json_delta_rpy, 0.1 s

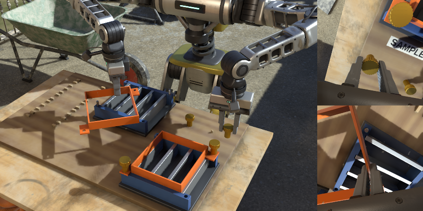R 462 -97 119, -1 -1 -100, -76 -65 1, 4. L 459 286 99, 0 0 -100, 14 -99 0, 29. Base. Camera 1321 525 781, -72 -39 -57, -47 88 -1

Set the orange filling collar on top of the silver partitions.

{"right": {"position": {"x": -11.8, "y": 5.4, "z": -0.3}, "rotation": {"roll": 0.1, "pitch": 0.4, "yaw": -4.1}, "grip": 0.00}, "left": {"position": {"x": 3.8, "y": 5.5, "z": 0.7}, "rotation": {"roll": -0.2, "pitch": -0.4, "yaw": 4.3}, "grip": 0.00}}
